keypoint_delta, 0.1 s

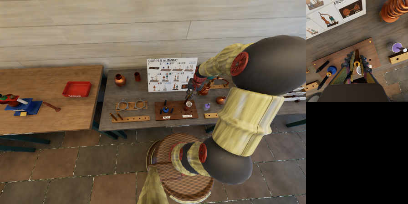R 283 726 437, 0 100 0, 96 0 -28, 14. Base. Camera 872, 0 88 47, 100 0 0

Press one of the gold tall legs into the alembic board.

R500503500513501496486501504 B500500500
